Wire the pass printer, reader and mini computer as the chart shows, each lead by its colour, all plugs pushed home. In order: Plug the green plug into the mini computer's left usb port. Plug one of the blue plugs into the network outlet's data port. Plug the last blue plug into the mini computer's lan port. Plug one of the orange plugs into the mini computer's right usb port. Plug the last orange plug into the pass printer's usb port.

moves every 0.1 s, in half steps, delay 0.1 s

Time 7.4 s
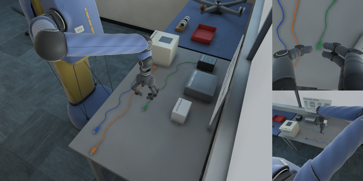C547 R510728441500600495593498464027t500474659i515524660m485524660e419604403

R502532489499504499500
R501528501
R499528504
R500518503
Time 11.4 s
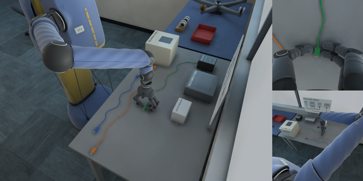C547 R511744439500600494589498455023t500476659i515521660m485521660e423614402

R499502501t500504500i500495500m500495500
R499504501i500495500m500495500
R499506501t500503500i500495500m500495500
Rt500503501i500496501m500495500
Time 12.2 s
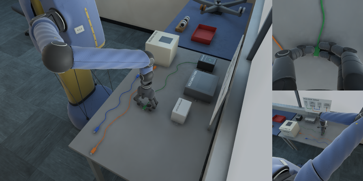C547 R511745438500600494589498455012t500480658i515512659m485516660e423614402

Rt500501501i500501501
Rt500505499i500499500m500496499
Rt500510496i500495497m500493496
Rt500512494i500492496m500490495
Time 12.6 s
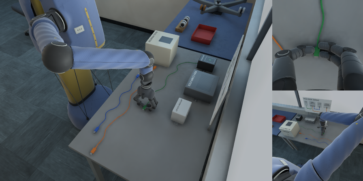C547 R511745438500600494589498455010t500481657i515511659m485515660e423614401

R500494503t500511495i500491496
R499474501
R500454503t500511495m500490496
R500448506499498499500
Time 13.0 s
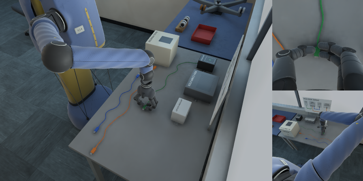C547 R511741438500600494589498455008t500482657i515510659m485515659e422612401

R505454513499494501500
R524460533499482501500t500512494i500491496m500489495e523472522
R544464558501466501500e549474538
R565470583501450501500e570476551
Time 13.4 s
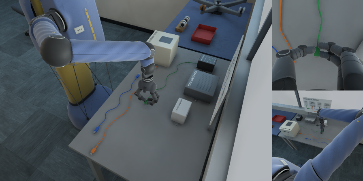C547 R514733443500600494593497463008t500482658i515510659m485515660e423608404

R577480599501440501500e584484562
R583488605501438501500e592490572
R581494606501436501500e590494576
R581496606501436501500e588498579
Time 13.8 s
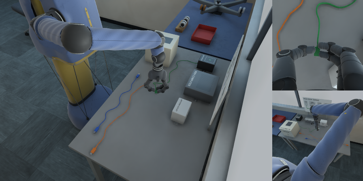C547 R531730462501600496600499505007t500482658i515510659m485515660e440603416

R581498606500436500500e585496585
R583498605500436500500e582498591
R584498606501434501500e580498596
R584498606501436501500e577502602
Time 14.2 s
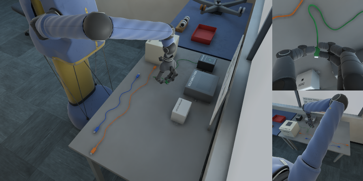C547 R551730486501600497583501555007t500482658i515510659m485515660e463601440

R586498605500436500500e573502609
R588502602500436500500e572506616
R588504590500442500500e565512615
R567506560500460500500e545516583
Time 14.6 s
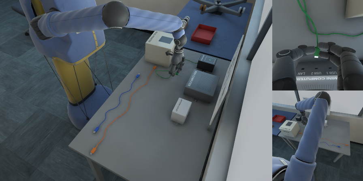C547 R568730504501600498555501584007t500482658i515510659m485515660e475600458

R543508527500478497500e527520544
R537512496e518522522
R538516483
R529512483
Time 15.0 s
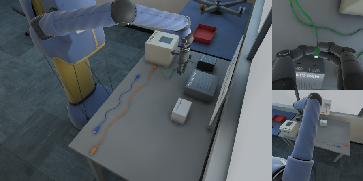C547 R580734507501600498542501591007t500482658i515510659m485515660e483605472

R519502491
R513498495
R508496497
R504498498
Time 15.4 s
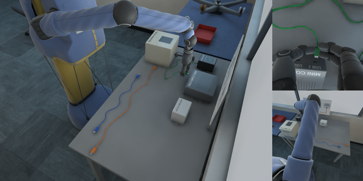C547 R583734506502600498542501591007t500482658i515510659m485515660e484606473

R501498499
hold
hold
hold
hold
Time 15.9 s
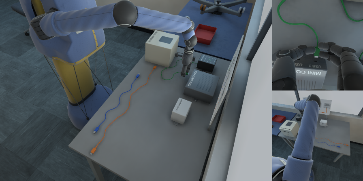C547 R583734505502600498542501591007t500482658i515510659m485515660e484606473

hold
R497498500
hold
R497498500
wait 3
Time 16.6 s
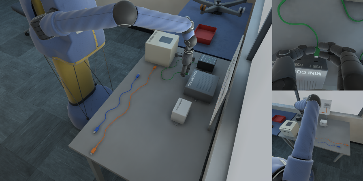C547 R583734505502600498542501591007t500482658i515510659m485515660e484606473

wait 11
R503498500500502503500
R506496500
R507498498500502503500
R507498498500504503500
